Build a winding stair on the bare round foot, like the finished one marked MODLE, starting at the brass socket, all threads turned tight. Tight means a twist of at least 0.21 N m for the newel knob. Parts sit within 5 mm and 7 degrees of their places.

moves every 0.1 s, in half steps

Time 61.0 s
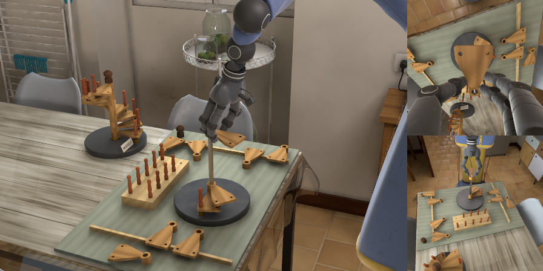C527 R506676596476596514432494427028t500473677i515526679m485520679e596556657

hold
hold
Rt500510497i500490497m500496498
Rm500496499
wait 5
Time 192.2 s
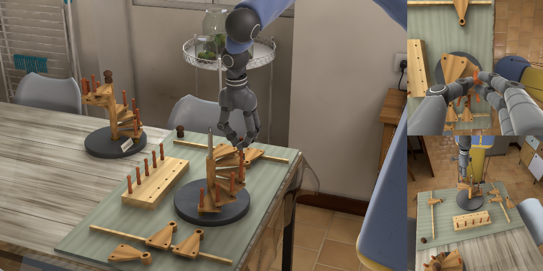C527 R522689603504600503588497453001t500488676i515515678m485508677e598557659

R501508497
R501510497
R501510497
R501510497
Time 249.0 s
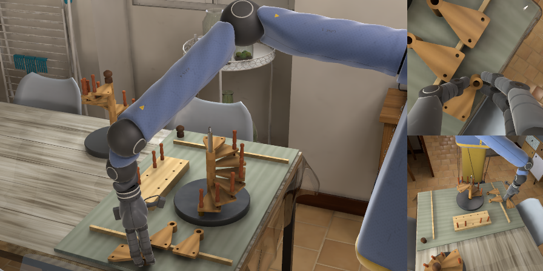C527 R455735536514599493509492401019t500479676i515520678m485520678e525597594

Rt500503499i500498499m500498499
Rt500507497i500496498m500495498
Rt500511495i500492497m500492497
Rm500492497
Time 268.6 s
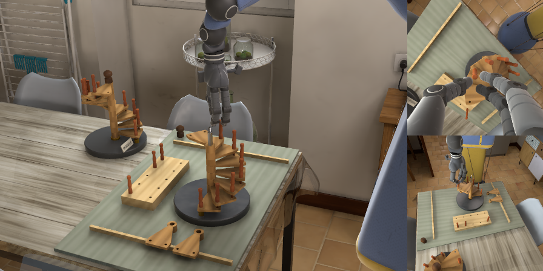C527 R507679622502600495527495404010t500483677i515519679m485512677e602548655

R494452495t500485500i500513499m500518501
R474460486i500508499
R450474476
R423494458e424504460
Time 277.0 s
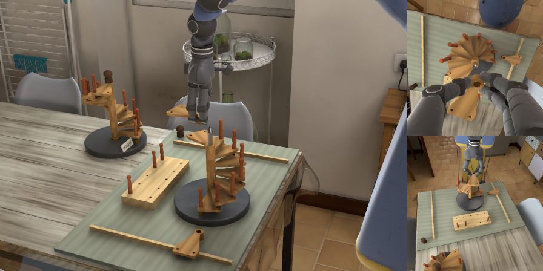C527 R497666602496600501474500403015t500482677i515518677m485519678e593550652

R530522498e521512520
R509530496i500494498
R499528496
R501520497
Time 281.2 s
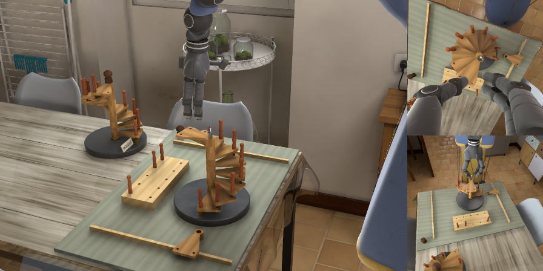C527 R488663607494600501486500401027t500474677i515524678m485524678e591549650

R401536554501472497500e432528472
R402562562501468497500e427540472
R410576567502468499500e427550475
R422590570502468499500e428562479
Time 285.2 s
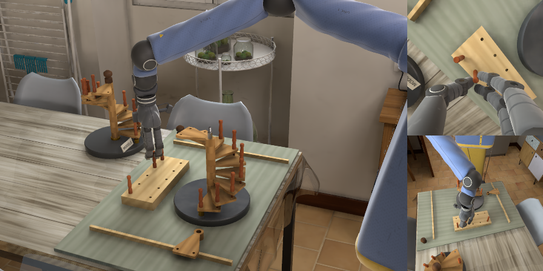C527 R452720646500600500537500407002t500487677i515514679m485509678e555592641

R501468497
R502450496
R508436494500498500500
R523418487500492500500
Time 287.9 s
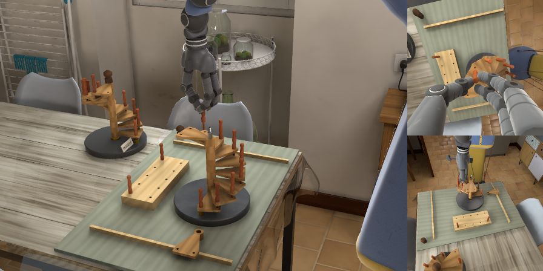C527 R495667622504600500578497438002t500487677i515514679m485509677e593546649

R498510501500500493500
R500510500
R500508500501500497500
R501508497501500497500
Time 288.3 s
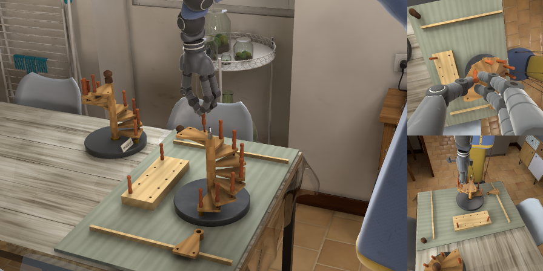C527 R495670623507600499578494438002t500487677i515514679m485509677e590548648

R501508497
R502508496
R502508496
R502510496
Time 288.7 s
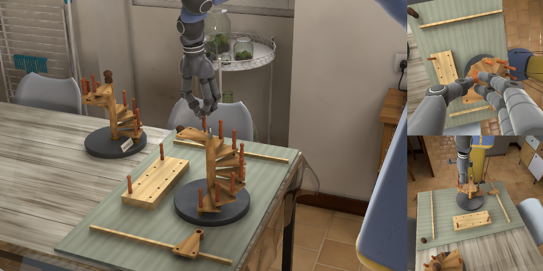C527 R495672622508600499578494438002t500487677i515514679m485509677e589549649

R503510498
R503510498
R501510497
R501510497
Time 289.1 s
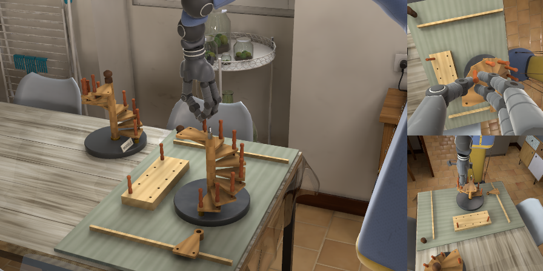C527 R495675622508600500578494438002t500487677i515514679m485509677e589551649

R503508498501500504500
R505504497500500510500
R505500497
hold
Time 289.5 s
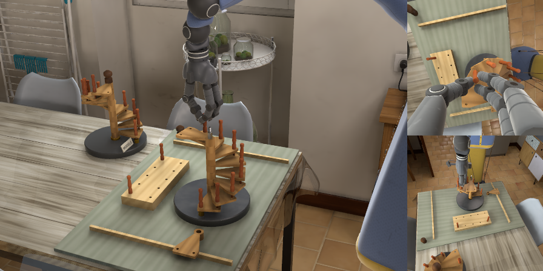C527 R496676622503600499578497438002t500487677i515514679m485509677e592552652

hold
hold
hold
R501498497500496500500t500503499i500495499
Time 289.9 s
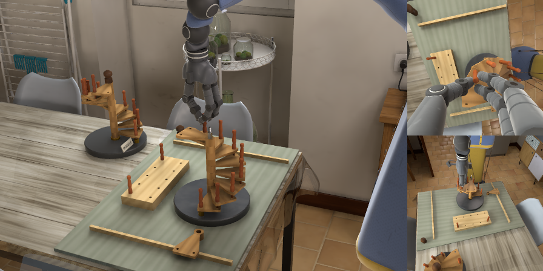C527 R495676622503600499578497438002t500487677i515514679m485509677e592552652

R501498497500492500500t500501500i500498500
R502498496500490500500t500499500i500501500m500501500
R502496496500490500500t500498500i500502500m500502500e499494496
R501484497t500497499i500503499m500504500
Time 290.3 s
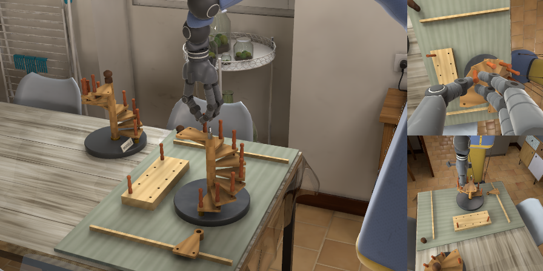C527 R496676622503600499583497444005t500485677i515516679m485510677e592551652

R499468496t500496500i500504500m500505500
R499452496t500489500i500510500m500513501
R494442492t500484500i500515499m500518500
R480452482i500511499m500516500
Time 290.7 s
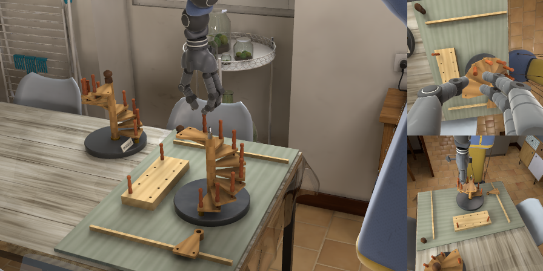C527 R495666622503600499583497444031t500472677i515527678m485524678e594546650

R465474466
R445504445e439506464
R433530424e420520458
R438556409501498502500e414536460
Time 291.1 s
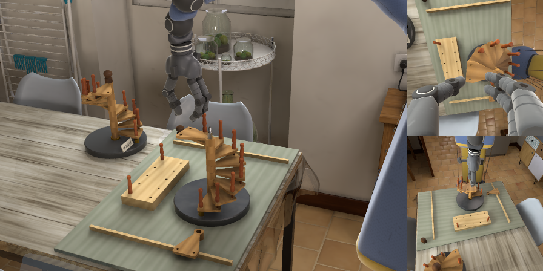C527 R485667612504600499583497444040t500468677i515530678m485531678e582547642

R450570403501494502500
R469578402501484502500
R484582402501476504500
R500588401501470504500
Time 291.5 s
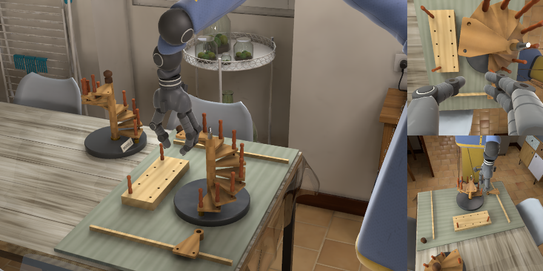C527 R476684592503600501588498452040t500468677i515530678m485531678e566555635

R514592401498468504500e452546480
R528592406498468504500
R539594412498468504500
R547596419499468503500
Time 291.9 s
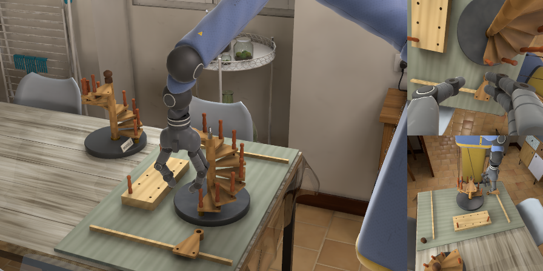C527 R482706571501600500597499477040t500468677i515530678m485531678e557565630

R551598429499470503500
R543588446499476503500e470550492
R533574463498484501500
R521552478498492501500
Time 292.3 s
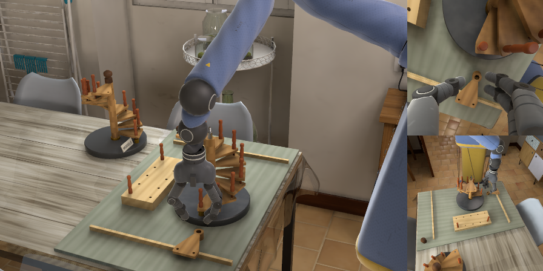C527 R489723561500600500600500491040t500468677i515530678m485531678e549575628

R511536488
R504520495
R501512497
hold
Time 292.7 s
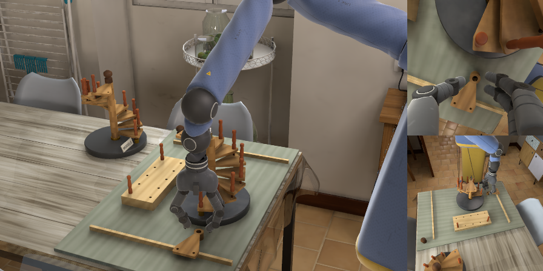C527 R491729560499600500600501492040t500468677i515530678m485531678e548579628

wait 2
R502498499
hold
R502498499
R502498499
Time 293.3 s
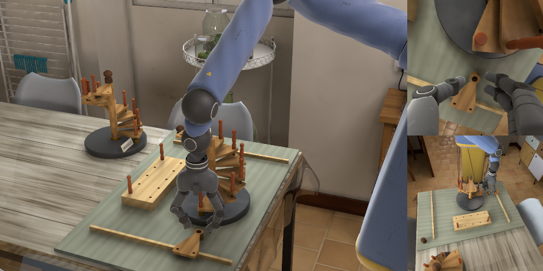C527 R491729560499600500600501492040t500468677i515530678m485531678e548580628

hold
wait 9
R497510495
R495520493499500498500
R495526493
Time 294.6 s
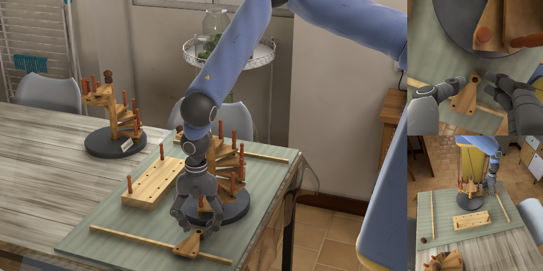C527 R490732559500600499600500492040t500468677i515530678m485531678e547582628

R498524497
R501520497
R501512497
R501504497
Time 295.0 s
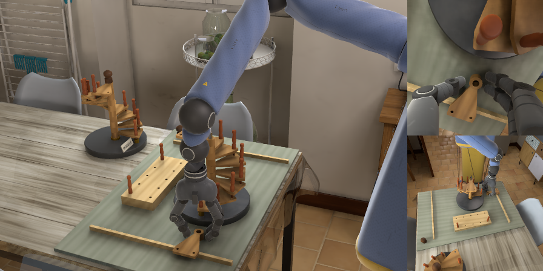C527 R490736560500600499600500492040t500468677i515530678m485531678e546585628

hold
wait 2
Rt500508500i500492500m500493500
Rt500512500i500488500m500489500
Rt500512500i500488500m500489500
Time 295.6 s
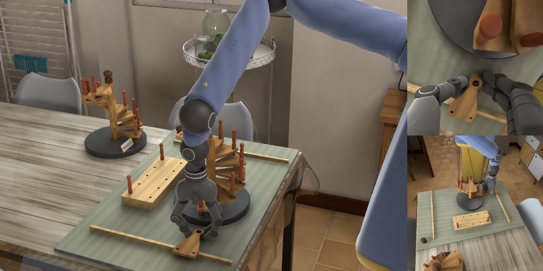C527 R490736559500600499600500492029t500474677i515525678m485526678e546585628

Ri500494500m500489500
Rt500503499i500497499m500498500
Rt500507497i500495498m500497498
Rt500509496i500493497m500496497
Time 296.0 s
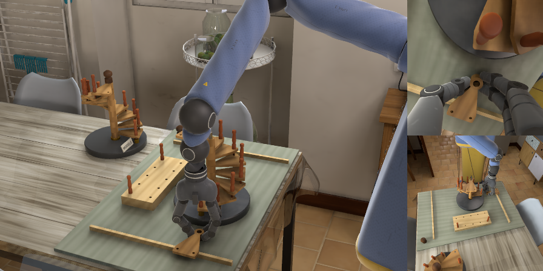C527 R490736559500600499600500492017t500480676i515519678m485519678e546585628

Rm500495498
R501490497t500509497i500493498m500494498e499490496
R501474497i500493498e504478495
R501448504500504500500m500493498e515466504
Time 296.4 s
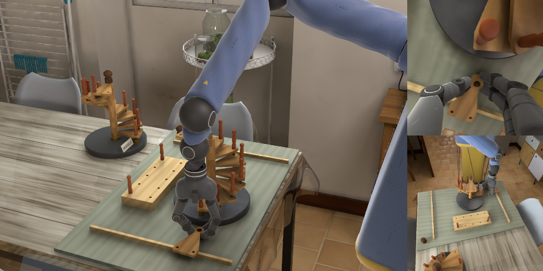C527 R490734559500600499600500492015t500481676i515518677m485519677e546583627

R500422517500514500500i500492498
R498400533500532500500t500510497m500492498
R499394544502554499500t500510496i500491497
R497390553502568499500t500512495i500490496m500491497e556452539
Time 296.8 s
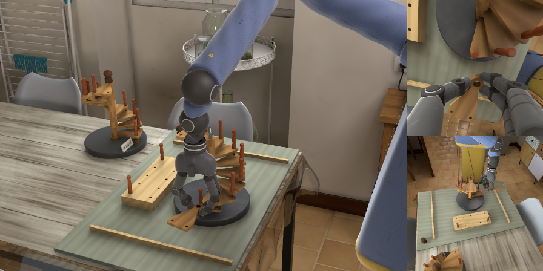C527 R490715566499600499595501470015t500481676i515518678m485519678e555572633

R497392556500572500500e557454536
R496394558499572498500e557458536
R498394560501574497500t500511496i500490497e556460532
R496396558501572497500e551464525
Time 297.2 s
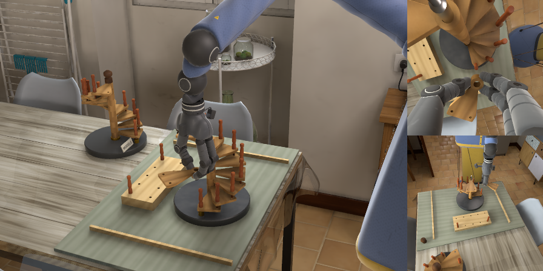C527 R490693579499600499568500426014t500482676i515518677m485519678e568562641

R496394558502572499500e550464524
R496402554502562499500e544466518
R497416546502544499500e537470511
R498434536502528499500e528476505
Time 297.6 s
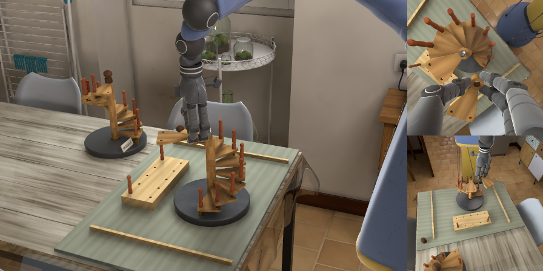C527 R489673591499600500529500404014t500482676i515518678m485519677e579554645

R499454523502514499500e518482502
R499470513
R499482506
R499490503
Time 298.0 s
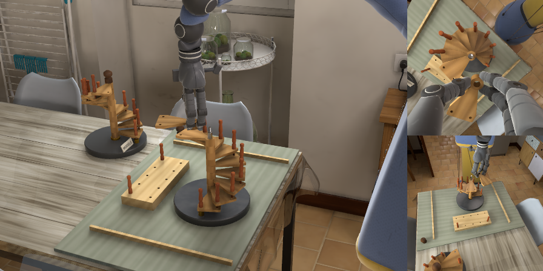C527 R489666595500600500523500403014t500482676i515518678m485519677e582551645

hold
R501498497
hold
hold
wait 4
